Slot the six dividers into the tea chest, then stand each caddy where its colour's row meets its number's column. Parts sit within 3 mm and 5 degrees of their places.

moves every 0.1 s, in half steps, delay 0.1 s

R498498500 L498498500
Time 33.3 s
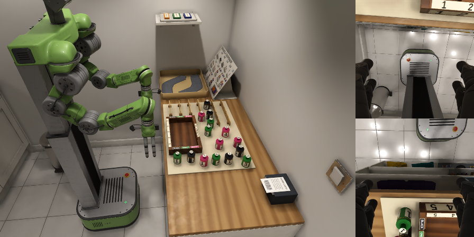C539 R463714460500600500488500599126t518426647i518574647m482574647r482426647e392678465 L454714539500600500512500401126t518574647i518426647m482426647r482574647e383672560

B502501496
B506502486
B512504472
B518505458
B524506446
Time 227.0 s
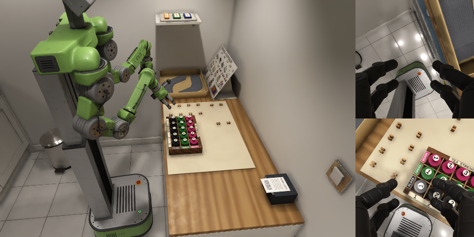C539 R487696530541587528556500417053t518465647i518535646m482534647r482465647e425681457 L446711633500600499592500461054t518535647i518465646m482465646r482535647e413665566

done
